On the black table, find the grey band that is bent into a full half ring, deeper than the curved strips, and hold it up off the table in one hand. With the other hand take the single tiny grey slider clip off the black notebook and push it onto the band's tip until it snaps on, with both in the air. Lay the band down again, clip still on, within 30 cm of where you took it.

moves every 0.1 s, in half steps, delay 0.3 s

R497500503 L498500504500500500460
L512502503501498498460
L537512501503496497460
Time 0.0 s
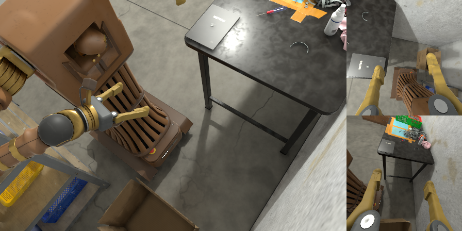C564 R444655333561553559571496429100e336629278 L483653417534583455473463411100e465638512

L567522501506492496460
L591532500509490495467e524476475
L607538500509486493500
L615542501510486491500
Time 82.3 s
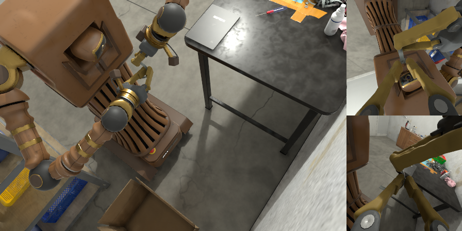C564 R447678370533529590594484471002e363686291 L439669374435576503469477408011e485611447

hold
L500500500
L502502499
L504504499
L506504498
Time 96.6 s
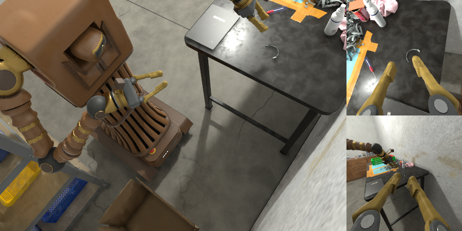C564 R461674358592502539536537414018e350710309 L548701424558580488480500402040e478637497

hold
hold
hold
hold
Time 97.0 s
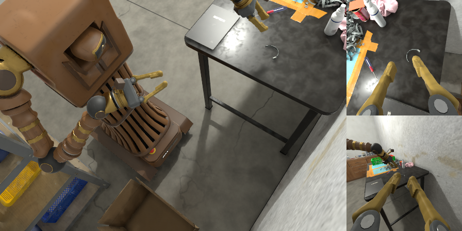C564 R461674358592502539536537414018e350710309 L548701424558580488480500402040e478637497

hold
hold
hold
hold
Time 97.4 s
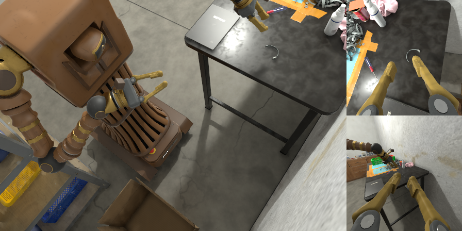C564 R461674358592502539536537414018e350710309 L548701424558580488480500402040e478637497

done
